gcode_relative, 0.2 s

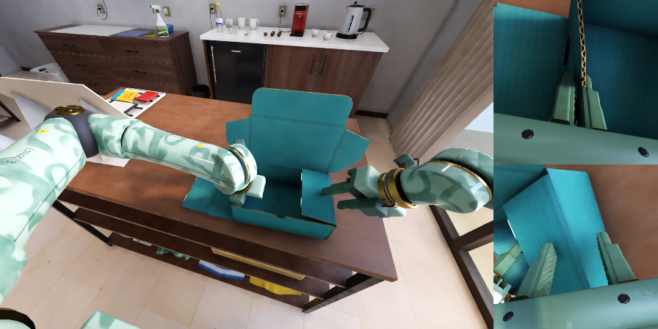R 494 -116 80, 27 50 -82, -7 -84 -53, 46. L 490 109 25, 42 -1 -91, 1 -100 1, 6. Base. Head 16 46. Camera 196 22 453, 67 19 -72, 28 -96 0

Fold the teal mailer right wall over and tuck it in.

T1 G91 G1 X5.2 Y2.2 Z-5.9 A-4.9 B-5.3 C2.1 S46.4
T2 G91 G1 X0.0 Y0.0 Z0.0 A0.0 B0.0 C0.0 S0.0
